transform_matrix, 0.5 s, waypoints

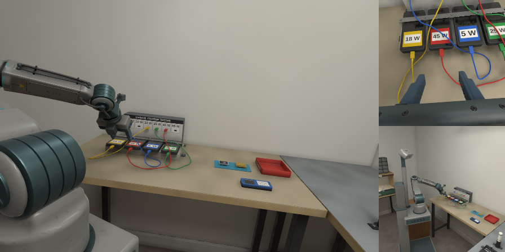R 486 216 133, 59 21 -78, 32 -95 -1, 60. Base. Camera -110 -335 401, 89 38 -25, 41 -91 9
matrix: 0.737 0.323 0.594 0.486 0.245 -0.946 0.210 0.216 0.630 -0.009 -0.776 0.133; gripper: 0.060
base: 0.000 0.000 0.000

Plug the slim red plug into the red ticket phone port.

matrix: 0.738 0.322 0.592 0.469 0.246 -0.947 0.208 0.211 0.628 -0.008 -0.778 0.144
